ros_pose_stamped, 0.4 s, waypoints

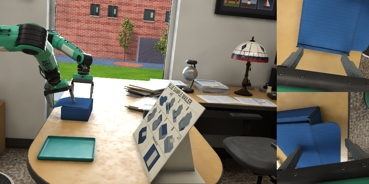R 530 -17 67, 30 23 -93, -95 12 -28, 109. L 627 120 75, -3 -25 -97, -99 12 0, 96. Base. Camera 628 -1559 502, 19 96 -22, 98 -17 9
right_pose: {position: {x: 0.5298, y: -0.0168, z: 0.0673}, orientation: {x: -0.665, y: 0.722, z: -0.016, w: 0.190}}
right_gripper: {position: 0.1095}
left_pose: {position: {x: 0.6274, y: 0.1203, z: 0.0750}, orientation: {x: 0.658, y: -0.742, z: 0.085, w: 0.097}}
left_gripper: {position: 0.0956}
base: {forward: 0.0000, left: 0.0000, turn_left: 0.000}

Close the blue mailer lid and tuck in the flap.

right_pose: {position: {x: 0.5427, y: -0.0177, z: 0.0685}, orientation: {x: -0.662, y: 0.725, z: -0.017, w: 0.189}}
left_pose: {position: {x: 0.6266, y: 0.1193, z: 0.0611}, orientation: {x: 0.659, y: -0.742, z: 0.083, w: 0.090}}
left_gripper: {position: 0.0957}
